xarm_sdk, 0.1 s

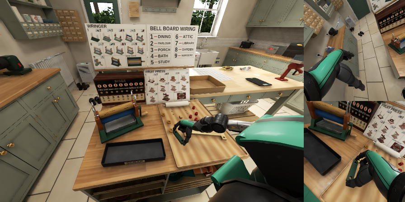R 303 -341 91, 3 35 -94, 100 -8 0, 51, tips 14 1 125, 15 90 126, 6 45 63, -10 43 55, -22 42 51. L 419 338 505, 0 0 -100, -100 0 0, 96, tips 15 12 123, 21 -106 124, 4 -106 125, -13 -107 122, -28 -104 102. Base. Head -29 35. Camera 90 -43 572, 70 -40 -59, -49 -87 1
right.set_servo_cartesian([303.4, -340.9, 91.4, 179.8, -20.3, 85.7])
right.set_gripper_position(453)
right.move_thumb(14.3, 1.2, 124.7)
right.move_index(14.8, 90.1, 125.6)
right.move_middle(6.4, 44.7, 63.1)
right.move_ring(-10.3, 42.8, 55.5)
right.move_little(-22.2, 41.7, 50.5)
left.set_servo_cartesian([419.3, 337.6, 505.1, 179.9, -0.1, -90.0])
left.set_gripper_position(850)
left.move_thumb(15.0, 12.0, 123.1)
left.move_index(21.1, -105.6, 124.2)
left.move_middle(4.0, -106.2, 125.3)
left.move_ring(-12.5, -106.9, 121.5)
left.move_little(-28.1, -104.4, 102.2)
base.move(0.0, 0.0, 0.0)
head.move(-29.3, 34.9)

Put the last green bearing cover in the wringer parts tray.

right.set_servo_cartesian([304.8, -341.1, 49.4, 179.5, -20.1, 85.6])
right.set_gripper_position(317)
right.move_thumb(15.9, 26.2, 124.4)
right.move_index(16.4, 66.0, 124.2)
right.move_middle(6.4, 44.2, 63.7)
right.move_ring(-10.6, 42.3, 55.9)
right.move_little(-21.8, 41.7, 50.5)
left.set_servo_cartesian([419.4, 337.9, 505.2, 179.9, 0.0, -90.0])
base.move(-0.2, 0.1, 0.0)
